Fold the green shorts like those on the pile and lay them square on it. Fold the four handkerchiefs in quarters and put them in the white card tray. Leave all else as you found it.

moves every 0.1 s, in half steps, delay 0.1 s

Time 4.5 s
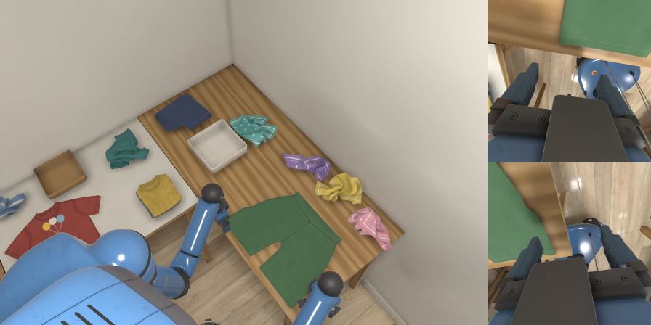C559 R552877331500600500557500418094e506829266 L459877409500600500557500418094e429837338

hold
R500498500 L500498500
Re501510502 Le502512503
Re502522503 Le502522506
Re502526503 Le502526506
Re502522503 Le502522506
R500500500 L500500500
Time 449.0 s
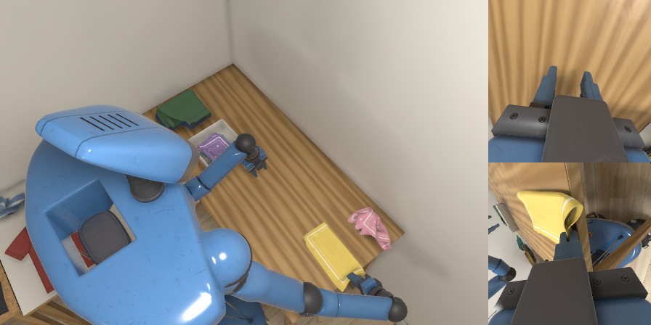C559 R583894358458563565534578447003e534826322 L500872463521598506422520441040e426844418

hold
hold
R500500500
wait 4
R500500500
hold
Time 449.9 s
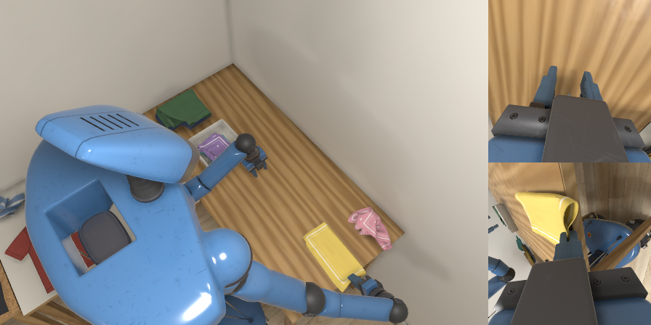C559 R583895357458563565534578447003e535825321 L500872463521598506422520441040e426844418

hold
R499492503496500498500
R495484508492500495500
R488474515487498491500
R485466517484498489500
R485464517484500489500
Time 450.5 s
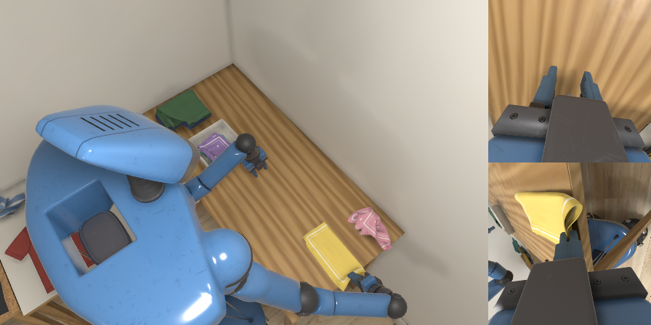C559 R583891359460568561538573443003e529829323 L501872462520598506422520441040e426844418

R487466517484500489500
R486470519483498487500
R484474520482498483500
R483478522483500480500
R483480522482500479500
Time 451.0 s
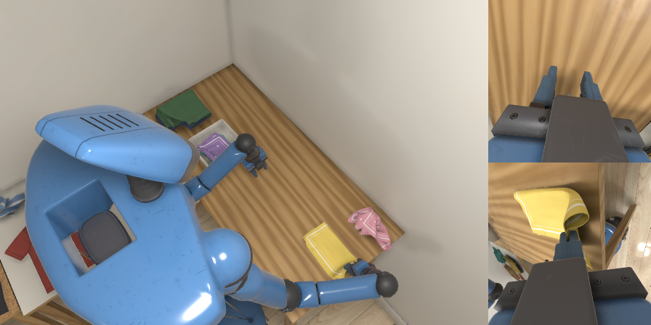C559 R578882365472584546548554431003e514837328 L501872462520598506422520441040e426844418

R482480521480498480500
R482480521480500480500
R483484522480500480500
R483488522480500480500
R483490522480500480500
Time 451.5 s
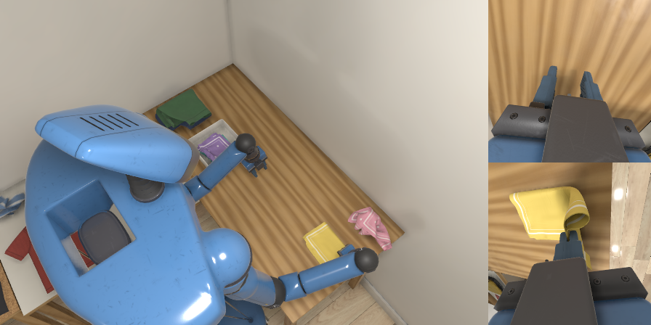C559 R574877370488595531556532423003e506840331 L500872463521598506422520441040e426844418

R483492525478502481500
R481492526478502481500
R480494525478500481500
R482496523477500482500
R482498523478502483500
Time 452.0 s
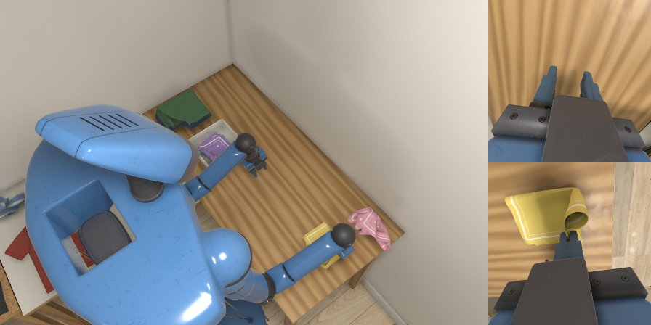C559 R569875377507599510559504419003e498842334 L500872463521598506422520441040e426844418

R481504526476502484500
R479508527474500486500
R479510527475500487500
R479512527475502487500
R479516527475500487500
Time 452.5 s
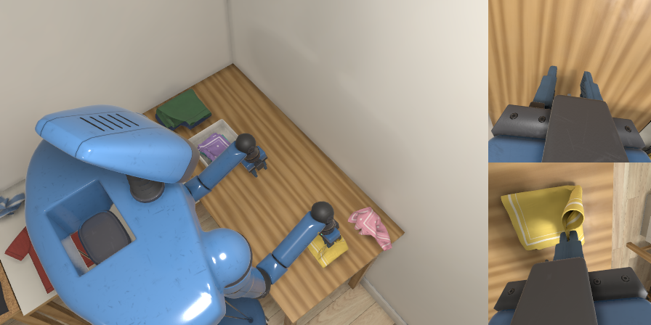C559 R563876384522597486557476421003e495842339 L500872463521598506422520441040e426844418

R479522527476500489500
R479522527478500488500
R479522527478500488500
R480524525479500490500
R480524525480498491500
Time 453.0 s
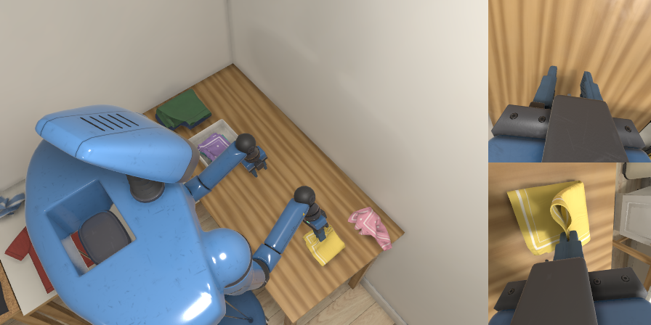C559 R558882392533588465552452429003e494840347 L500872463521598506422520441040e426844418

R482526523480498491500
R483526522483500492500
R486522519486500492500
R490516514490498495500
R495506508
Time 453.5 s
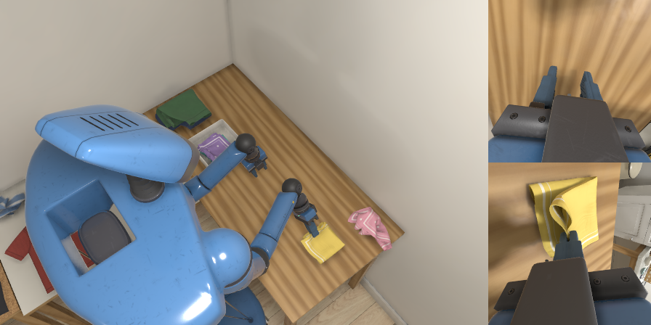C559 R553889398541577450547436440003e494837356 L500872463521598506422520441040e426844418

R498502501
hold
hold
hold
R498500504497500499500
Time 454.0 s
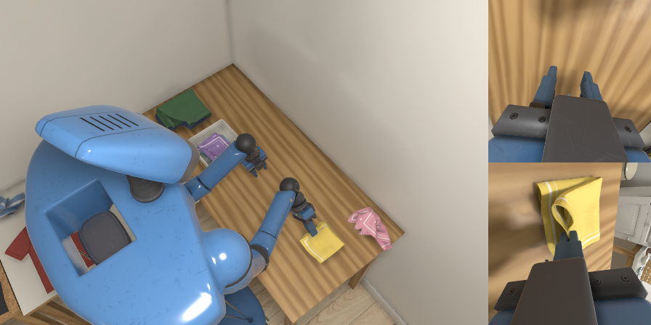C559 R552890399542576449547434441003e494837357 L500872462521598506422520441040e426844418

R494502506496500498500
hold
hold
hold
R500500500500500500531
R500500500
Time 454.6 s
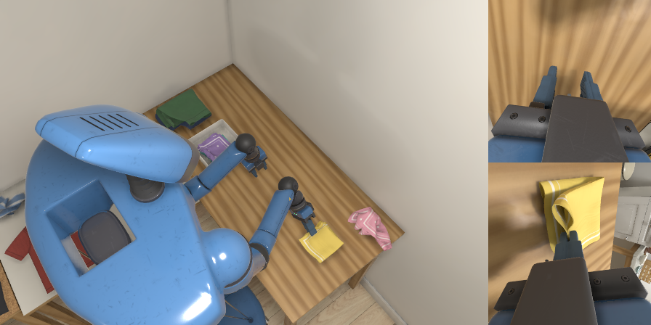C559 R551891400542574448547433442003e494836358 L500872463521598506422520441040e426844418

hold
hold
hold
hold
hold
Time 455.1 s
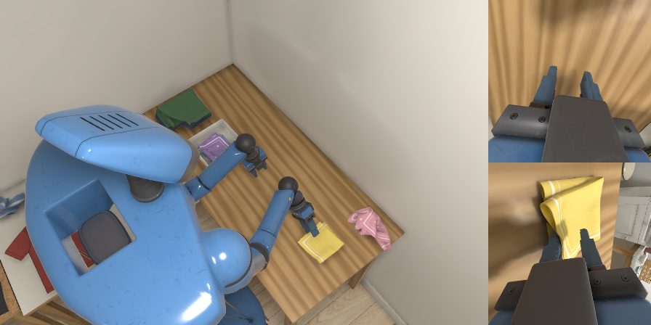C559 R552891400542574448547433442034e494836358 L500872463521598506422520441040e426844418

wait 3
R498500501
R496500505
R488496515
R476494529
R472486534
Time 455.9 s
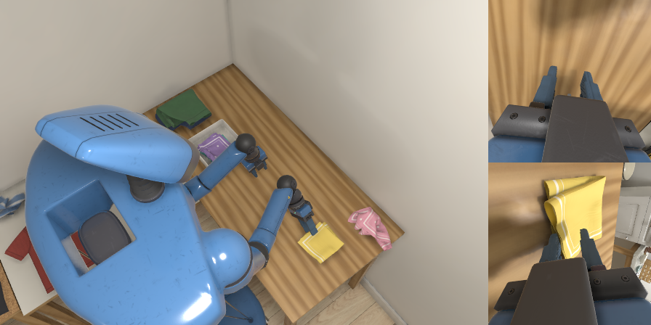C559 R550890402542574448547433442034e494836359 L500872462521598506422520441040e426844418

R478472526
R490470511506500501500
R501474497511500502500
R510476486519502507500
R519470481527502509500
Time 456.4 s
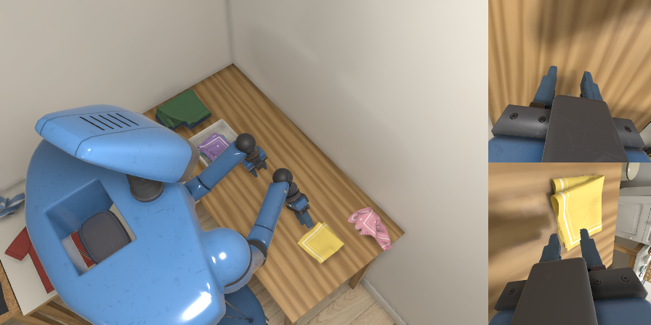C559 R546884406541578453548437438034e493835361 L500872463521598506422520441040e426844418

R521464477533502510500
R521462477534500509500
R525466468530500507500
R531474452525500506500
R536478437519498504500
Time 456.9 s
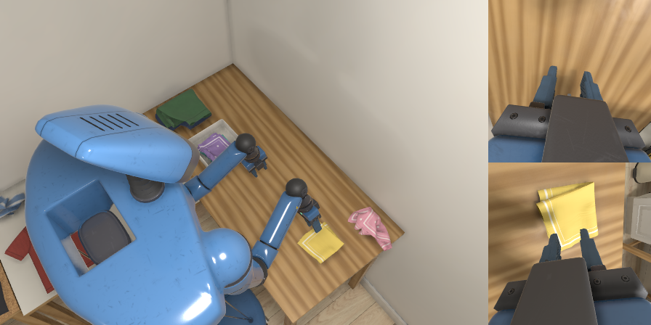C559 R553874399533592478552463423034e492840347 L500872463521598506422520441040e426844418

R539482430517498501500
R539484428516498499500
R539484428514498500500
R538484426515498502500
R539482428515498502500
